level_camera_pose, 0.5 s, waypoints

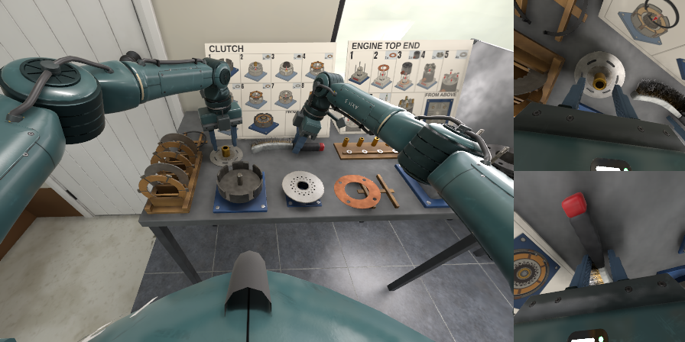R 131 420 526, -27 96 0, -9 -3 -100, 31. L -100 386 494, 0 100 -1, 93 0 36, 50. Base. Camera 434, 0 72 70, 100 0 0
R533605382473596500491497400031 L475596374500600499593500536050 B500500500

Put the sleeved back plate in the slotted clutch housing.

R533605382473596500490497400032 L475604374500600499593500536004
